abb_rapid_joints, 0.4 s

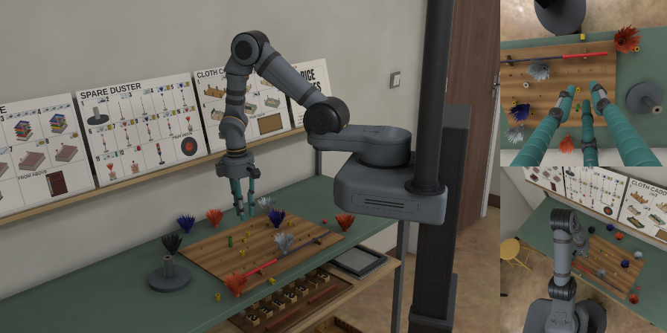R joints -4 6 43 129 -10 13 -12, 490 -6 206, -6 -2 -100, -23 97 -1, 32. Torso joints 984. Base. Camera -136 1270 888, 40 -85 -35, -91 -41 -4
MoveAbsJ [-4.1,6.3,43.1,128.6,-10.2,13.4,-12.0], vmax, fine, tool0;
g_MoveTo 31.6;
Set_torso [983.9];
Set_base [0.0,0.0,0.0];

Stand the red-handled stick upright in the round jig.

MoveAbsJ [-11.5,19.4,47.3,132.6,-18.8,2.9,-1.5], vmax, fine, tool0;
Set_base [-0.1,0.0,0.0];
